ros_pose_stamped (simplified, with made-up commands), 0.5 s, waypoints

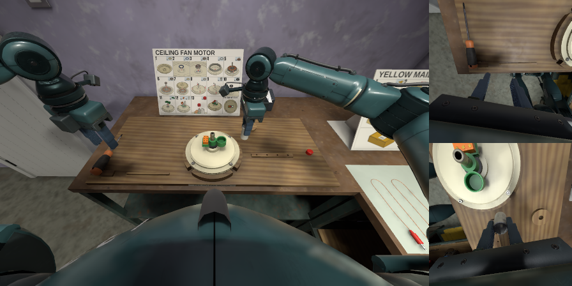R 478 -110 127, 0 1 -100, 100 4 0, 26. L 372 302 175, 0 0 -100, -26 -96 0, 44. Base. Head 0 48. Camera 108 0 465, 67 0 -74, 0 -100 0
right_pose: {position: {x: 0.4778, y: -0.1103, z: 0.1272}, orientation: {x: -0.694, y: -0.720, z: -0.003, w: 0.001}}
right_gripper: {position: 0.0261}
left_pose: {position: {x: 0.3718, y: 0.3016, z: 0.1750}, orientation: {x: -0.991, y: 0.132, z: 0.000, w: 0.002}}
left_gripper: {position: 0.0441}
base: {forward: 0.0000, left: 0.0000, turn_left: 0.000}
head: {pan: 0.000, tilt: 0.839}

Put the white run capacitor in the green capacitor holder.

right_pose: {position: {x: 0.4494, y: -0.0266, z: 0.1817}, orientation: {x: -0.562, y: -0.827, z: 0.000, w: 0.001}}
right_gripper: {position: 0.0148}
left_pose: {position: {x: 0.3718, y: 0.3014, z: 0.1751}, orientation: {x: -0.991, y: 0.133, z: 0.000, w: 0.001}}
head: {pan: -0.002, tilt: 0.837}
